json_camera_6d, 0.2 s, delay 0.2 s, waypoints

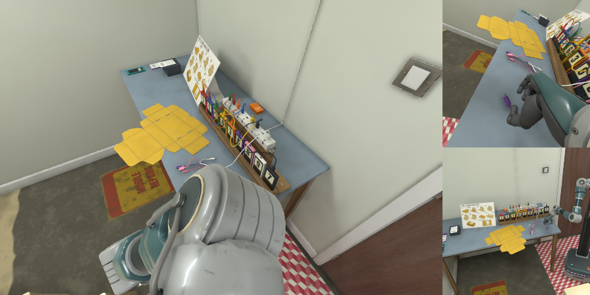R -47 199 815, -22 70 68, -31 -71 62, 17, tips 17 24 106, 17 69 108, 6 43 74, -10 41 65, -21 40 59. Base. Head -85 49. Camera 1593, 0 -66 -75
{"arm": {"position": [-0.047, 0.199, 0.815], "rotation": [-0.923, 0.077, -0.378, -0.315, -0.714, 0.625], "gripper": 0.017, "thumb": [0.017, 0.024, 0.106], "index": [0.017, 0.069, 0.108], "middle": [0.006, 0.043, 0.074], "ring": [-0.010, 0.041, 0.065], "little": [-0.021, 0.040, 0.059]}, "base": [0.000, 0.000, 0.000], "head": [-1.483, 0.850]}

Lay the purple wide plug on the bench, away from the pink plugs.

{"arm": {"position": [-0.047, 0.180, 0.793], "rotation": [-0.923, 0.077, -0.378, -0.316, -0.714, 0.625], "gripper": 0.010, "thumb": [0.017, 0.029, 0.106], "index": [0.017, 0.064, 0.108], "middle": [0.006, 0.043, 0.073], "ring": [-0.010, 0.040, 0.066], "little": [-0.021, 0.039, 0.060]}, "base": [0.000, 0.000, 0.000], "head": [-1.483, 0.850]}
